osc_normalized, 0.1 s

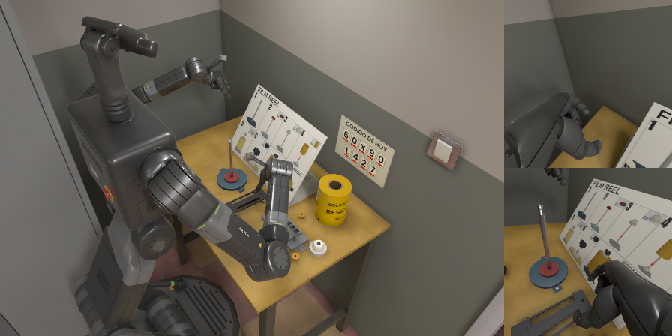R 415 -28 91, -22 33 -92, 82 57 0, 44, tips 15 6 125, 15 87 125, 6 44 74, -10 40 64, -22 40 58. L 549 367 227, 42 -27 -87, -55 -84 0, 36, tips 15 -12 125, 16 -83 125, 6 -44 74, -10 -40 66, -22 -39 60. Base. Camera -234 -826 1097, 45 59 -67, 79 -61 0

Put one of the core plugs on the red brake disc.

[0.008, -0.133, 0.022, 0.007, 0.009, -0.072, 0.08, 0.000, 0.000, 0.000, 0.000, 0.000, 0.000, 0.000, 0.000, 0.000, 0.000, 0.000, 0.000, 0.000, 0.000, 0.000, 0.000, 0.000, 0.000, 0.000, 0.000, 0.000, 0.24, 0.000, 0.000, 0.000, 0.000, 0.000, 0.000, 0.000, 0.000, 0.000, 0.000, 0.000, 0.000, 0.000, 0.000, 0.000, 0.000, 0.000, 0.000]
